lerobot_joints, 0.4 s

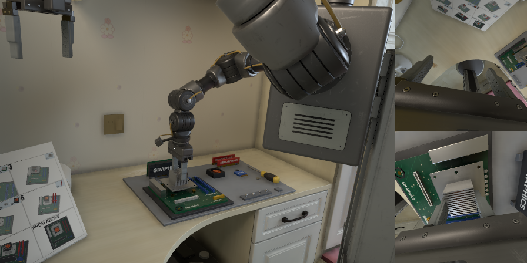R joints 79 28 -115 86 -59 -7 -89, 520 -248 851, 0 0 -100, 84 -55 0, 51. L joints 138 25 -133 84 -78 44 137, 556 309 1306, 0 0 -100, 0 -100 0, 110. Torso joints 850. Base. Camera 9 787 1351, 38 -88 -27, -91 -41 7
{"right_j1.pos": 79.2, "right_j2.pos": 28.2, "right_j3.pos": -114.9, "right_j4.pos": 85.7, "right_j5.pos": -59.5, "right_j6.pos": -7.2, "right_j7.pos": -89.3, "right_grip.pos": 47, "left_j1.pos": 138.4, "left_j2.pos": 25.0, "left_j3.pos": -133.3, "left_j4.pos": 84.1, "left_j5.pos": -77.6, "left_j6.pos": 44.2, "left_j7.pos": 137.1, "left_grip.pos": 100, "t1.pos": 850.0, "forward.pos": 0.0, "left.pos": 0.0, "turn_left.pos": 0.0}

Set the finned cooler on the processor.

{"right_j1.pos": 77.7, "right_j2.pos": 27.6, "right_j3.pos": -115.2, "right_j4.pos": 83.7, "right_j5.pos": -58.1, "right_j6.pos": -7.6, "right_j7.pos": -90.5, "right_grip.pos": 38, "left_j1.pos": 138.4, "left_j2.pos": 25.1, "left_j3.pos": -133.3, "left_j4.pos": 84.2, "left_j5.pos": -77.6, "left_j6.pos": 44.2, "left_j7.pos": 137.1, "left_grip.pos": 100, "t1.pos": 850.2, "forward.pos": 0.0, "left.pos": 0.0, "turn_left.pos": 0.0}
